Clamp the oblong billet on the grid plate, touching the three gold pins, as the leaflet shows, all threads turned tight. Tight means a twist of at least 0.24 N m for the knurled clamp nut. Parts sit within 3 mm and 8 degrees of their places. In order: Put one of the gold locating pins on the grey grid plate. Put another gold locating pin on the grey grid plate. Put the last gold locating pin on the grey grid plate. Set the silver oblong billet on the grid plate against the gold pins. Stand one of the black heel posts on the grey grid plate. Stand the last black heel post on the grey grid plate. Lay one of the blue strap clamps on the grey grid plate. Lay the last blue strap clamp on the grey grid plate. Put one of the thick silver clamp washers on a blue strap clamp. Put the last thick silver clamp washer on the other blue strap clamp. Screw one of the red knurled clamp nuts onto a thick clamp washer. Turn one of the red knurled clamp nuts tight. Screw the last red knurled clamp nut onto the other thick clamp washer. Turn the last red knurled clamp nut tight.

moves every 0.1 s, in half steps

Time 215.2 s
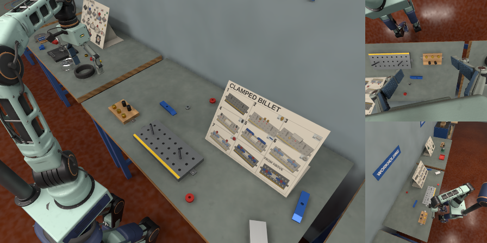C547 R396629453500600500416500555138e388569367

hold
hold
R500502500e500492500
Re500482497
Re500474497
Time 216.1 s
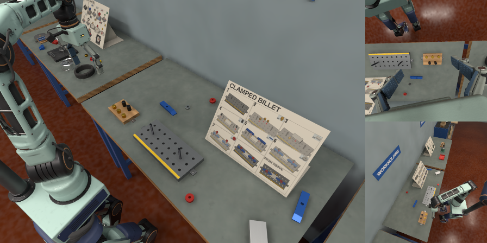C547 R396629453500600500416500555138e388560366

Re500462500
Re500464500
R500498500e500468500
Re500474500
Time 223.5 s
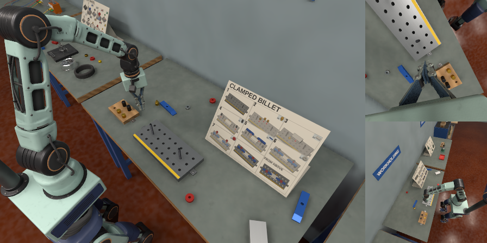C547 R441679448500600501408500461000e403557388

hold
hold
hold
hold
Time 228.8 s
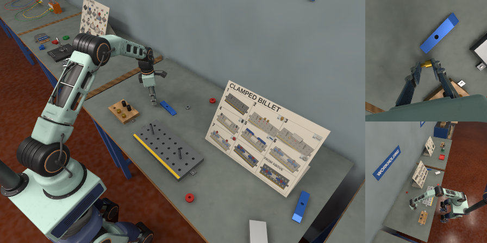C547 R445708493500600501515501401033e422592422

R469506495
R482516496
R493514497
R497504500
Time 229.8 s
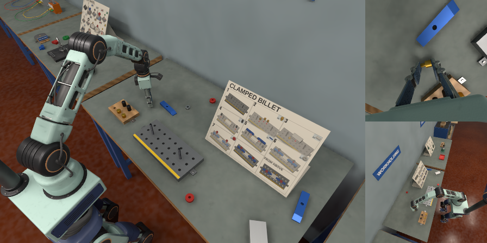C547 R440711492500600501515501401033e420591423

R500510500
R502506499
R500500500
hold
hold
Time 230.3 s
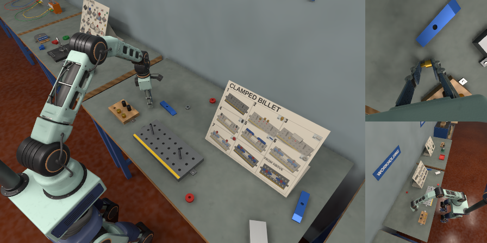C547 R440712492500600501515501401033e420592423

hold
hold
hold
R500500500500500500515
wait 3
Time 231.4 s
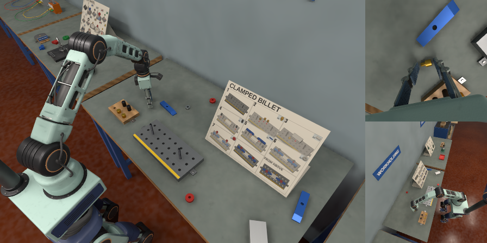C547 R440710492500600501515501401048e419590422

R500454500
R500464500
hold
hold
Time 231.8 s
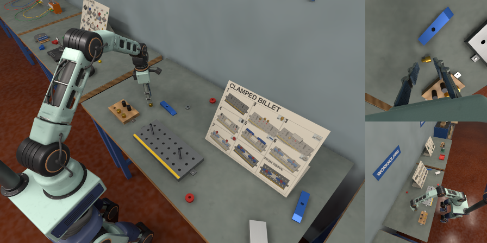C547 R440702492500600501515501401048e419587420

hold
hold
R502502486500514503488
R503504473499530508500
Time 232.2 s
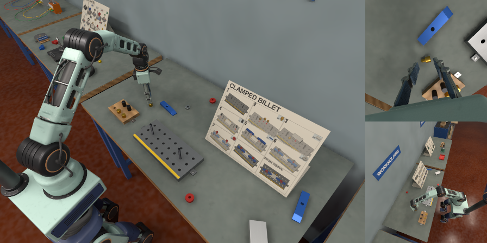C547 R440703491500600501512501401048e419587420

R504502478500546514500
R502500489502558516500
R501500494503564518500
R499500496506564518500
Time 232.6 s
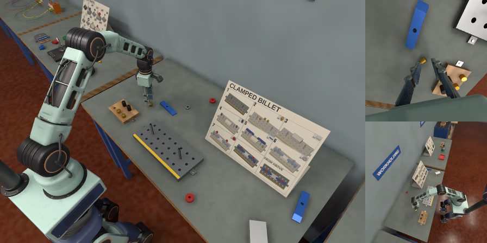C547 R441703488489599504471501404036e422585417

R502502496507564517500
R500502497509564516500
R500502497512564513500
R502500496514564512500
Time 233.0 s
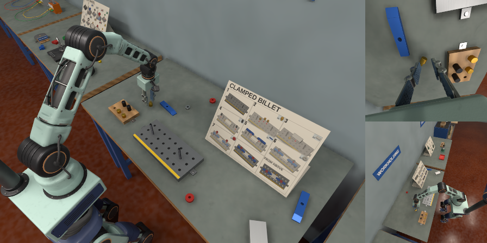C547 R441704487483597519430501429036e425581412

R500502497515564511500e497474475
R502504499515562511500
R500504500515556507500
R502504499512548503500
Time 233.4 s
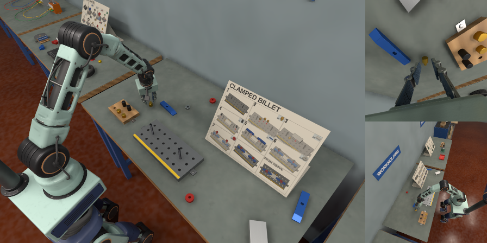C547 R441704487487593535407501464036e424576407

R500502500510534503500
R500502500506520501500
R501502502503510500500
hold
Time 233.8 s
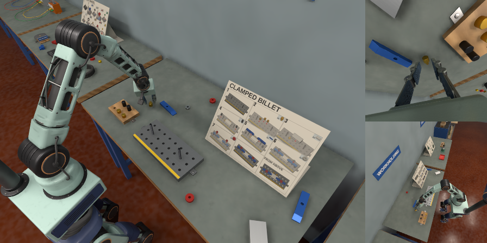C547 R441705487495590543401501487036e424574405

R500500500
hold
hold
R500504500500498500500
R501508502500494500500
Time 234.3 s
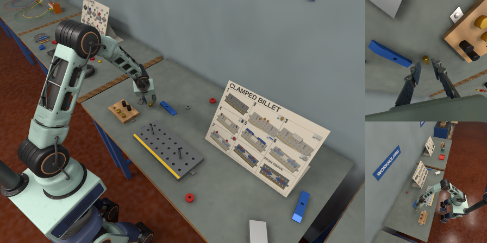C547 R441705487495590543401501486036e425575405

R501510502
R500512500500496500500
R499512498
R500512500
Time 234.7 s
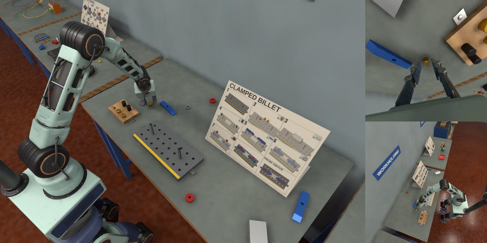C547 R441708487493590542401501483036e427576405

R500512500
R500510500
R500510500
R500512500
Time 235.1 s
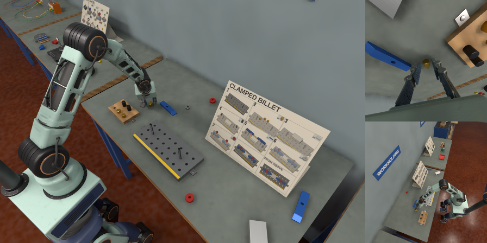C547 R441710487493590542401501483036e428578406

R500512500
R500508500
R500504500
hold
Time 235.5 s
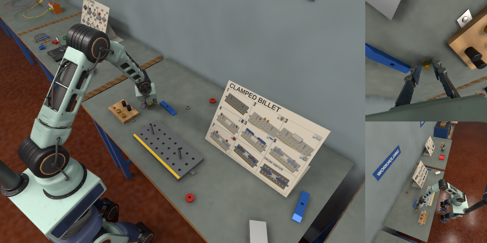C547 R441712487493590542401501483036e429579407

hold
R500500500500500500464
hold
hold
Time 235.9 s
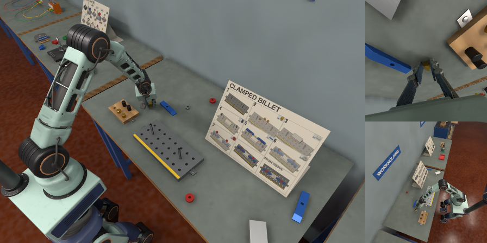C547 R441712487493590542401501483021e429579407

hold
hold
hold
hold
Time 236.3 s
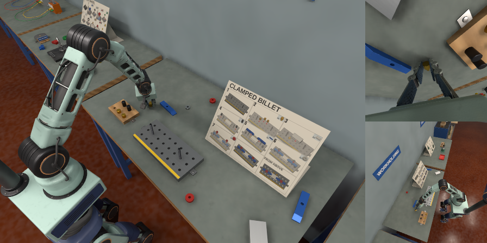C547 R441712487493590542401501483021e429579407

hold
R500484497
R503468493497500500500
R511456477483498497500
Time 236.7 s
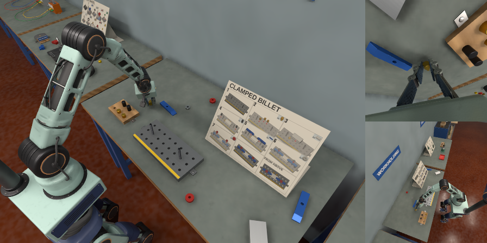C547 R442708486493591540402500483021e427577406

R520452456467494494500
R533456432449492490500
R545466411432492484500
R551478402424492480500
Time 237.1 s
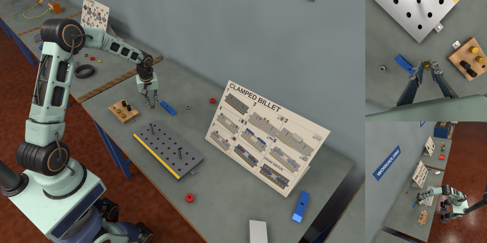C547 R450699470500600501403500477021e411574412

R554486400422492480500
R552488401423492479500e468570569
R551490400425492477500e471580570
R549492401427490476500
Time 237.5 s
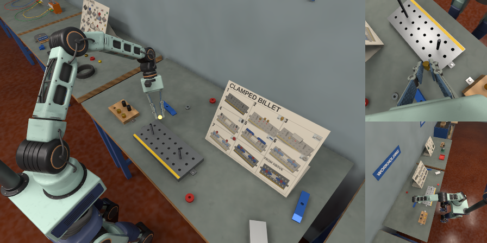C547 R461696449516585449404500471021e404587425

R551498402425490475500
R544506414432492477500
R536514430442494480500
R525522453460494485500
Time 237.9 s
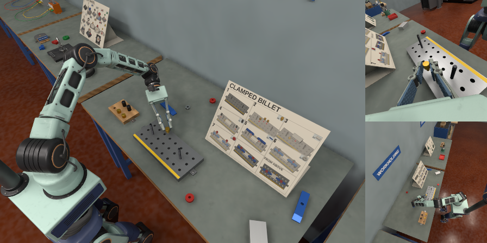C547 R469698433529554421406500466021e402608436

R513526473476496490500
R505518489489498495500
hold
hold
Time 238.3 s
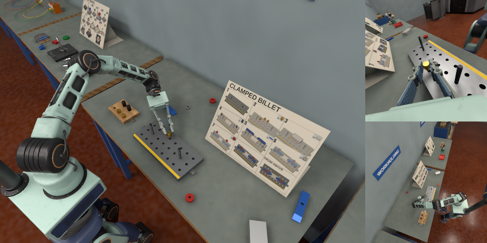C547 R471701430532543416407501464021e401616439

hold
R499502498
R499504498498500501500
R499506498
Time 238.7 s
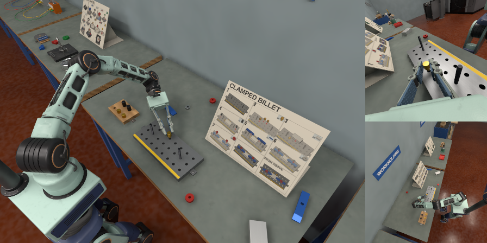C547 R470702429532543416407500464021e401616439

R499508498498500501500
R500510500
R500510500
R500508500
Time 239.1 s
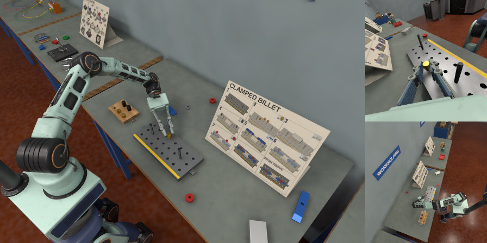C547 R470704429532542415407500464021e402618439

R500508500
R500510500
R500512500
R500512500
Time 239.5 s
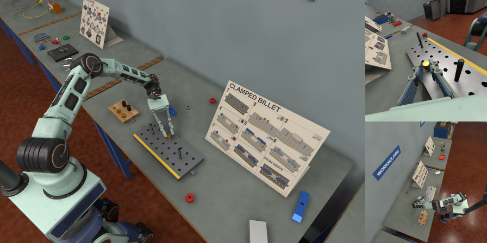C547 R470706429532542415407500464021e402620440

R500512500
R500508500
hold
R498502501
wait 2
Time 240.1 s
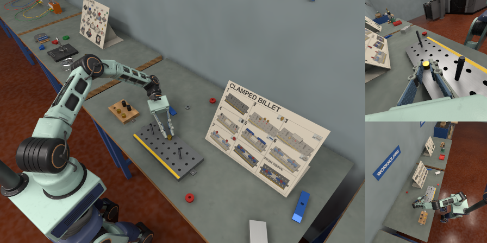C547 R470707429532542415407500464021e403621440

R500502500500500500515
hold
hold
hold
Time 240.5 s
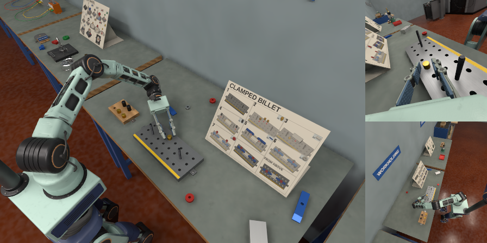C547 R470708429532542415407500464036e403621440

hold
hold
R498484501
R497466502
R493444505500500500503
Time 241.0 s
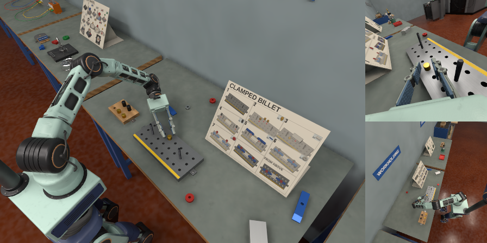C547 R470704430532542415407500464036e402619439

R486428508
R470420519
R452424529500500500500e463458490
R436442541500500500500e458472493
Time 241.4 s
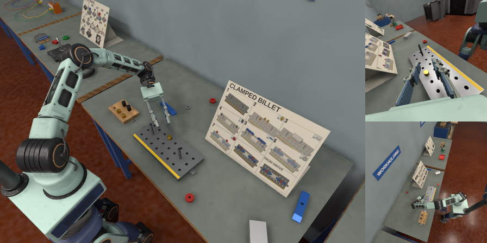C547 R464688434532543416407500464039e396607437

R423464550504500502500e459482495
R415484556513496505500
R412498556524492510500
R412506556534486517500
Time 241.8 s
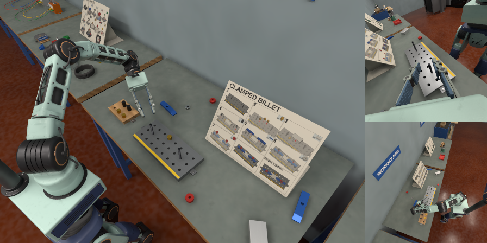C547 R446683445534553422408500460039e387600434

R413512557542484521500
R413512557546484523500
R411512558547484525500
R411514558547482528500
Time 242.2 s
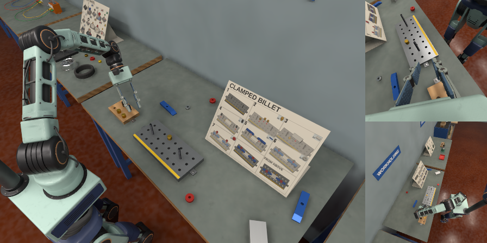C547 R427686457531580448414500449039e381583423

R411516558547482531500e495438445
R413522557545482532500e501450453
R416532555543482533500
R432542546537484530500
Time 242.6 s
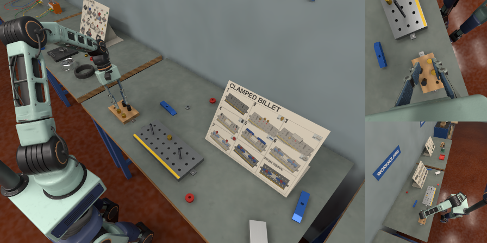C547 R407691470515597482422500437039e381572413

R451548535531486527500
R472548520524490520500
R490538507515494514500
R498522501
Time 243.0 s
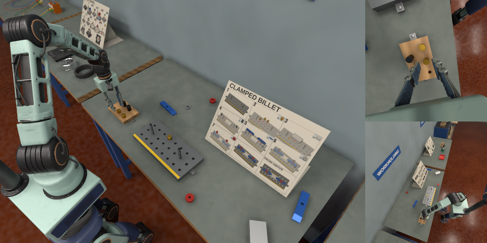C547 R400700475501600500427501431039e386571412

R500508500
hold
hold
hold
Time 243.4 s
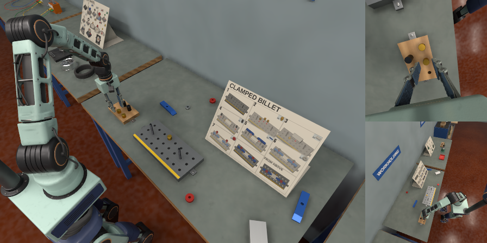C547 R400701475500600500427501431039e387571412

R500506500
R500510500
R500512500
R500512500
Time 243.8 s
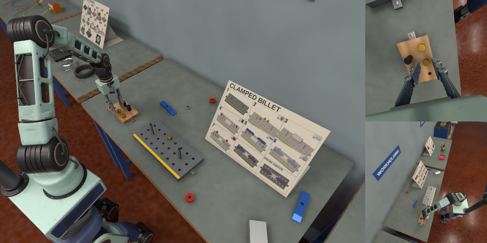C547 R400703475500600500427500431039e387572413

R500512500
R500512500
R498510501
R497510500
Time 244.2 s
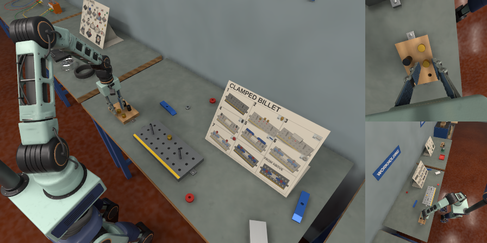C547 R400706475500600500427500431039e387573415

R500510500
R500508500
hold
R500500500
